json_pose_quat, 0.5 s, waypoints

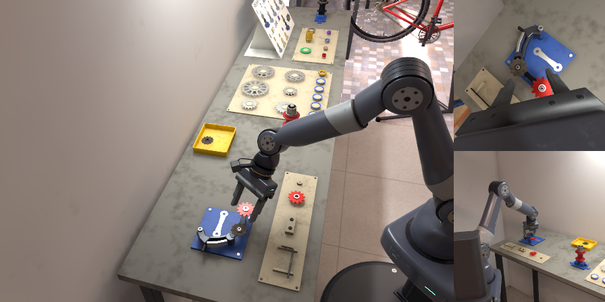R 498 -320 91, 48 8 -87, 16 -99 0, 68. Base. Camera 838 255 929, -34 -66 -67, -87 49 -4
{"arm": {"position": [0.498, -0.320, 0.091], "rotation": [0.022, -0.965, -0.077, -0.250], "gripper": 0.068}, "base": [0.000, 0.000, 0.000]}

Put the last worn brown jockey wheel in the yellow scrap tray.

{"arm": {"position": [0.528, -0.291, 0.092], "rotation": [0.022, -0.965, -0.076, -0.250]}}
